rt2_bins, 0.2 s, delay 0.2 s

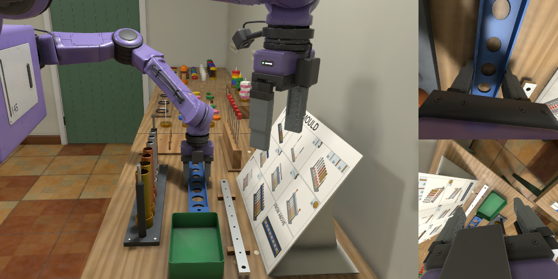R 602 -349 329, 0 0 -100, -77 -64 0, 94. L 544 102 16, 0 0 -100, 99 -11 0, 52. Base. Camera 408 -809 498, 17 92 -35, 98 -18 2

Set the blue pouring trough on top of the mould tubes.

0 128 128 128 128 128 128 0 127 128 151 128 128 128 147 128 128 128
